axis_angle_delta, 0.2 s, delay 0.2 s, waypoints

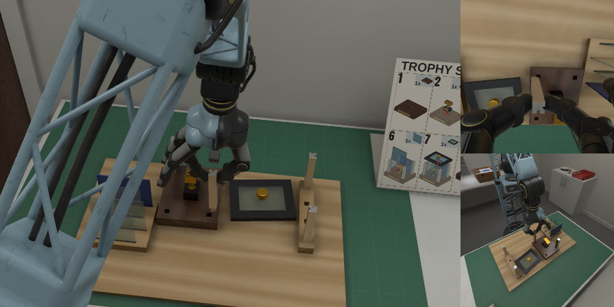R 649 -64 167, -1 5 -100, -17 98 5, 9, tips 0 -16 175, 30 95 176, 0 16 177, -30 98 175. Camera -83 -277 963, 70 17 -70, 27 -96 3

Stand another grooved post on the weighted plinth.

position: -0.2 0.7 -0.7; rotation: 0.79 -0.42 -0.45 0.4; gripper: 0.0; thumb: 0.0 2.7 -1.5; index: 0.0 0.0 0.0; middle: 0.0 -4.2 -2.6; ring: 0.0 0.1 0.0
